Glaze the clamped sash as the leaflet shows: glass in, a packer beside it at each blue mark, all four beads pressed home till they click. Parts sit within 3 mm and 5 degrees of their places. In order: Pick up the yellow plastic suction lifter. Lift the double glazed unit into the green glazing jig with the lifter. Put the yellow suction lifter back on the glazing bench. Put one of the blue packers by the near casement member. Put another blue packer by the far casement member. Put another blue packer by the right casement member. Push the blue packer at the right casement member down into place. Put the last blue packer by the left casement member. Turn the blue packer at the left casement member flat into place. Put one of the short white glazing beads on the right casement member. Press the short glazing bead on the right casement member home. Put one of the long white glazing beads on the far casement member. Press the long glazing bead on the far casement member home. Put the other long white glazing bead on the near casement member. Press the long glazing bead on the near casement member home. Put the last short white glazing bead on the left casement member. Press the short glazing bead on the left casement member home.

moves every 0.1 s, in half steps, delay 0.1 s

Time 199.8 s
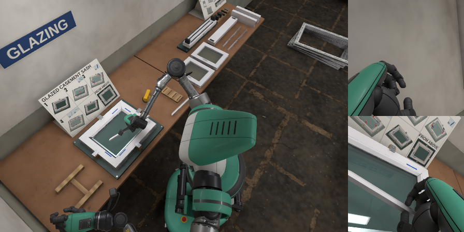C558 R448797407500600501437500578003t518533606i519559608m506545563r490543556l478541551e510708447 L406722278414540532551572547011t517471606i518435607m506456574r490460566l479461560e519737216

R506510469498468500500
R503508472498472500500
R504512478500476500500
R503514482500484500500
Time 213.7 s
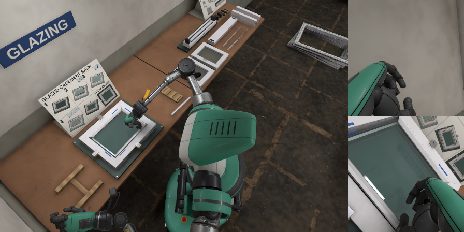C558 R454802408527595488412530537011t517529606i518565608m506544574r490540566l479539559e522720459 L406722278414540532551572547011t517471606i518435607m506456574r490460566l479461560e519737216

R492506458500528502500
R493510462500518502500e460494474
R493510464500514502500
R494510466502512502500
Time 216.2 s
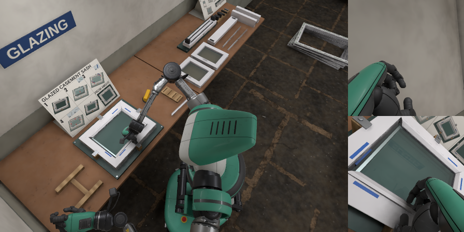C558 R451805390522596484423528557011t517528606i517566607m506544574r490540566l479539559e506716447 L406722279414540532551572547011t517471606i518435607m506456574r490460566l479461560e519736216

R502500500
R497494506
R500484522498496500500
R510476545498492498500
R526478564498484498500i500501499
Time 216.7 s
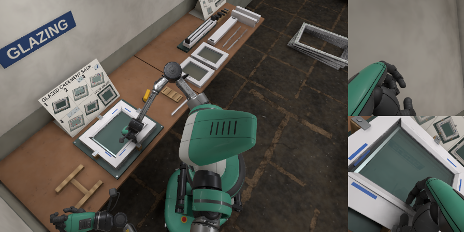C558 R451804392523596483422528556010t517528606i518564608m506544574r490540566l479539559e507716449 L406723278414540532551572547011t517471606i518435607m506456574r490460566l479461560e519736216

R540486575500476498500e587530566
R550492579500472498500
R554496578500470498500
R556498576500468498500
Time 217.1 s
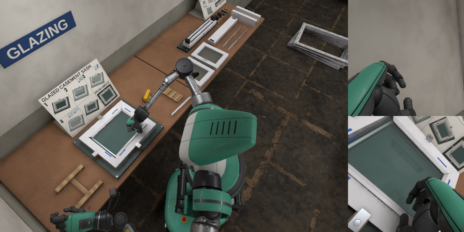C558 R459801407526596486415529543011t517529606i518565607m506544574r490540566l479539559e525722461 L406723278414540532551572547011t517471606i518435607m506456574r490460566l479461560e519737216

R557500574502468498500
R553504561502472500500
R545512541502480500500
R536518525502488500500
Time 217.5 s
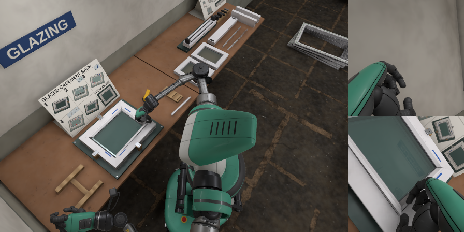C558 R470800421528596492407529523011t517529606i518565607m506544574r490540566l479539559e549740469 L406722278414540532551572547011t517471606i518435607m506456574r490460566l479461560e519737216

R530520512502492500500
R523516507
hold
R502500500500500500500
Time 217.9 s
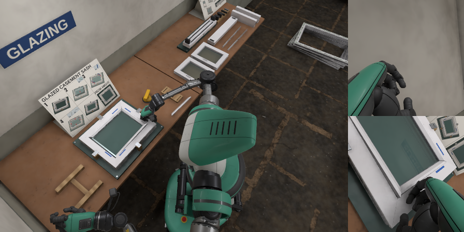C558 R477804425527596495405528517011t517529606i518565607m506544574r490540566l479539559e560751468 L406722278414540532551572547011t517471606i518435607m506456574r490460566l479461560e519737216

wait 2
R500500500
hold
R502502500
hold
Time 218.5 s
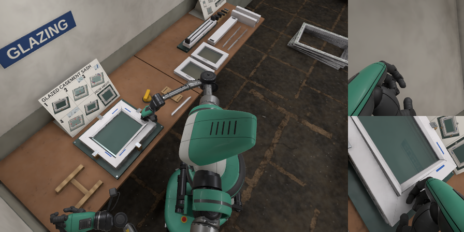C558 R477804425527596495405528517011t517529606i518565607m506544574r490540566l479539559e560752468 L406722278414540532551572547011t517471606i518435607m506456574r490460566l479461560e519737216

hold
R497500493
R496498487i500500501
R495498485
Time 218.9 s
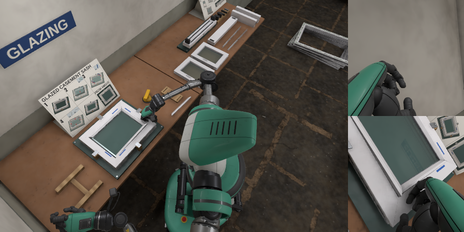C558 R477804424527596495405528517011t517529606i518565607m506544574r490540566l479539559e560751468 L406722278414540532551572547011t517471606i518435607m506456574r490460566l479461560e519737216

R495498485
R494498489
R494500491
R495500495
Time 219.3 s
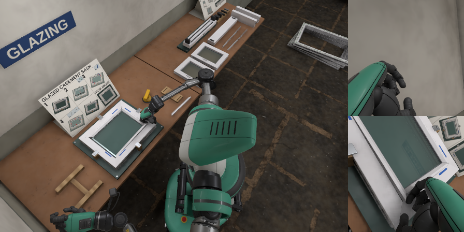C558 R476804421527596495406528517011t517529606i518565608m506544574r490540566l479539559e555747469 L406722278414540532551572547011t517471606i518435607m506456574r490460566l479461560e519737216

R497500495i500500499
hold
hold
R500498500
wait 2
R498500498
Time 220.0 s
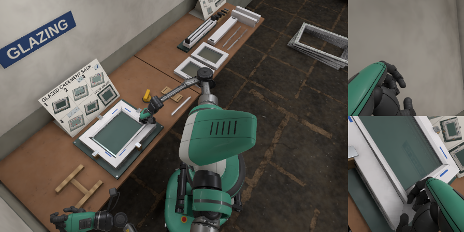C558 R475804420527596495405528517011t517529606i518565607m506544574r490540566l479539559e554746469 L406722278414540532551572547011t517471606i518435607m506456574r490460566l479461560e519737216

R497500495
R497500495
R497500495
hold
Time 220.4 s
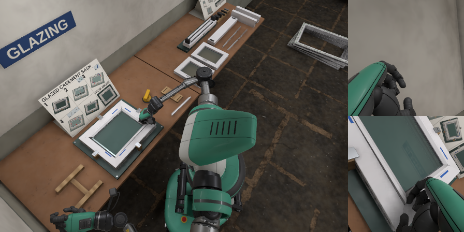C558 R475804420527596495406528517011t517529606i518565607m506544574r490540566l479539559e553745469 L406722278414540532551572547011t517471606i518435607m506456574r490460566l479461560e519737216

hold
hold
R486486479500512500500
R472476454500526502500
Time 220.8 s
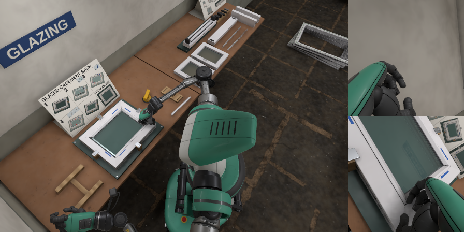C558 R474804419527596495406528517011t517529606i518565607m506544574r490540566l479539559e553744469 L406722278414540532551572547011t517471606i518435607m506456574r490460566l479461560e519737216

R460480435500532502500e394400477
R451492425500534500500e379404460
R449500419500534500500e373420443
R450500421498532502500e387440433
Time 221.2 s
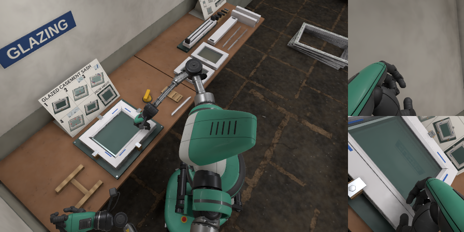C558 R467801408526596490411528537011t517529606i518565607m506544574r490540566l479539559e532725465 L406722278414540532551572547011t517471606i518435607m506456574r490460566l479461560e519737216

R460504431498526502500e412462440
R470506445498522502500
R479512463500514502500
R484514477500508502500
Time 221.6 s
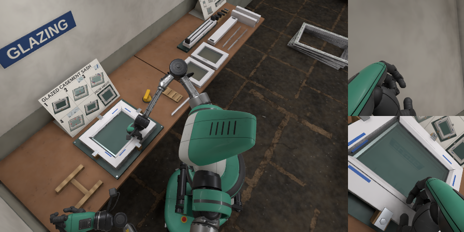C558 R457802392523596484421528555011t517529606i518565607m506544574r490540566l479539559e510715450 L406723278414540532551572547011t517471606i518435607m506456574r490460566l479461560e519737216

R492516488
R499516496
R502520500
R502526500i499501502
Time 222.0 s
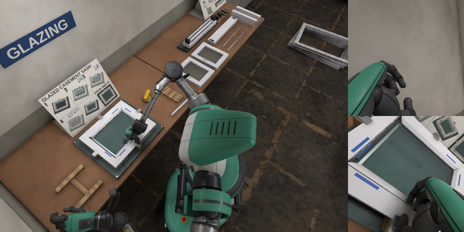C558 R455805390522596484422527557010t517529606i518564606m506544574r490540566l479539559e507716448 L406722278414540532551572547011t517471606i518435607m506456574r490460566l479461560e519737216

R504532499i499503504
R505534497i498505506
R507532495i498507508
Ri497508509
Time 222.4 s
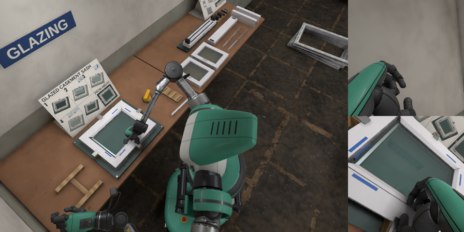C558 R455807391519597484422525557008t517529606i519559601m506544574r490540566l479539559e507716448 L407722279414539532550573547011t517471606i518435607m506456574r490460566l479461560e519737216

Ri497510511
R507530493500498492500i497511511
Ri497513512
Rt500500501i496515513
R507526493i496516513
R507506495
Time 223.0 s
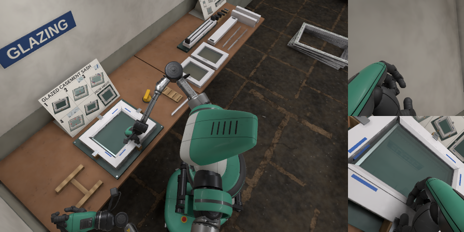C558 R455807391519597483422525558008t517529606i519559602m506544574r490540566l479539559e507716448 L407722279414539532550573547011t517471606i518435607m506456574r490460566l479461560e519737216

R505480497499498494500i496517511
R502448500498500502500
R501418506496502511500
R500406510493506523500i501495496e555488533
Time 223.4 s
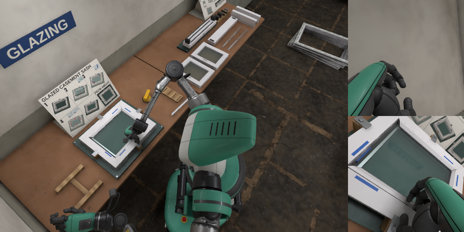C558 R455801390519597483422525557015t517529607i515575614m506544574r490540566l479539559e510714449 L406723278414540532551572547011t517471606i518435607m506456574r490460566l479461560e519737216

R500412512492508531500i502490494
R490420518493508535500i502491495
R481424523493508535500
R476428528491508535500i500498499
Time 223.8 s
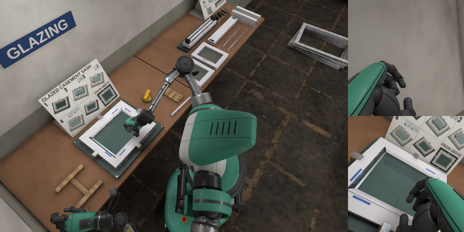C558 R453782393497597478421511560012t517528607i517567609m506544574r490540566l479539559e522713456 L406722278414539532550573547011t517471606i518435607m506456574r490460566l479461560e519737216

R473432533489508537500
R471434535489508537500
R469436535489508537500
R469436535491508537500
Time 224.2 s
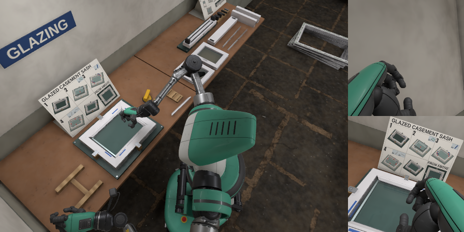C558 R445766400467590471425494565011t517529607i517566608m506544574r490540566l479539559e535719464 L406722278414540532551572547011t517471606i518435607m506456574r490460566l479461560e519737216

R466438536489508537500
R466440536489508537500
R466440536489508537500
R466440536487508536500
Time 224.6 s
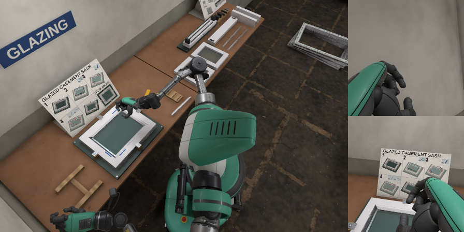C558 R438754406446578468431481570011t517529607i517566608m506544574r490540566l479539559e540725466 L406722278414540532551572547011t517471606i518435607m506456574r490460566l479461560e519737216

R464440536487508536500
R464442538487506536500
R462444537487506536500
R462444537487506536500
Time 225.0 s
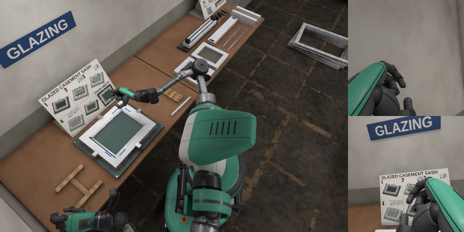C558 R430740414427558465441471576011t517529607i517566608m506544574r490540566l479539559e543729467 L406722278414540532551572547011t517471606i518435607m506456574r490460566l479461560e519737216

R463444535487506536500
R467450532488506532500
R472460527488504528500
R478468520491502523500
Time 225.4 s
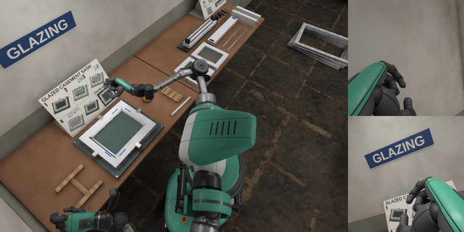C558 R422728421413535464452465581011t517529607i517566608m506544574r490540566l479539559e543730468 L406722278414540532551572547011t517471606i518435607m506456574r490460566l479461560e519737216

R485478515495502515500
R492488509497502507500
hold
hold
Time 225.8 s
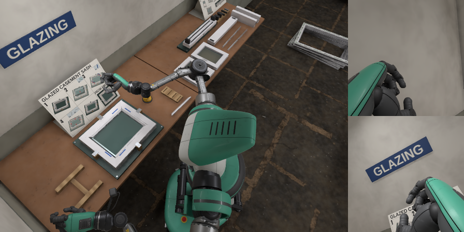C558 R418723425410523464458464583011t517529607i517566608m506544574r490540566l479539559e541729467 L406722278414540532551572547011t517471606i518435607m506456574r490460566l479461560e519737216

hold
B500498497
B500492487
B499484472
B498477458
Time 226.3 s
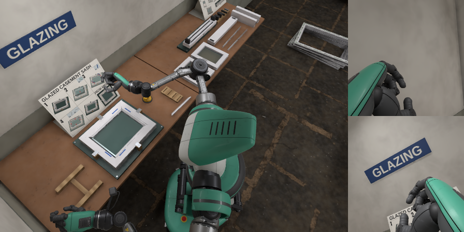C558 R419723427409523466459463584011t517529607i517566608m506544574r490540566l479539559e543729469 L405723281414539533551572546011t517471606i518435607m506456574r490460566l479461560e518737218

B498470446
B498464436
B497460429
B496459425
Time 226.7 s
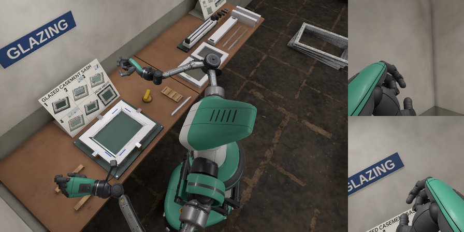C558 R436723460405523480472464589011t517529607i517566608m506544574r490540566l479539559e565729482 L400723318420540546558572538011t517471606i518435607m506456574r490460566l479461560e502737238

B496459425
B496460428
B497464435
B498469444
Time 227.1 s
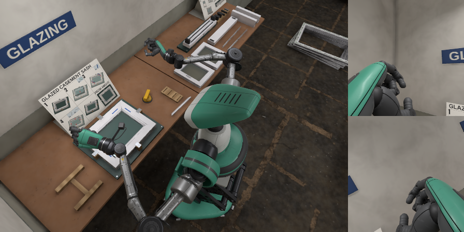C558 R469723502403523501492464593011t517529607i517566608m506544574r490540566l479539559e599729495 L403722370432540561564572525011t517471606i518435607m506456574r490460566l479461560e485737270

B499476456
B499483470
B499492486
hold
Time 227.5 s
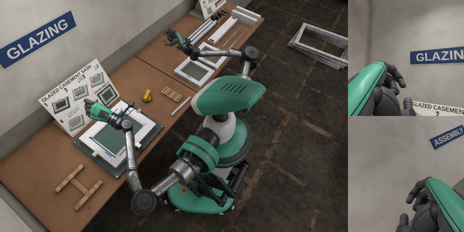C558 R493723524404523513504464593011t517529607i517566608m506544574r490540566l479539559e621729499 L411722402440540570567573516011t517471606i518435607m506456574r490460566l479461560e478737291

hold
hold
hold
hold
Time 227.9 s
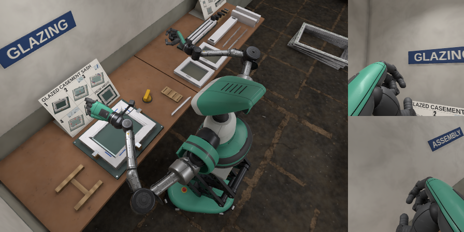C558 R494723523404523514505464593011t517529607i517566608m506544574r490540566l479539559e623729499 L411723402441540570567572516011t517471606i518435607m506456574r490460566l479461560e478737292

hold
hold
hold
hold
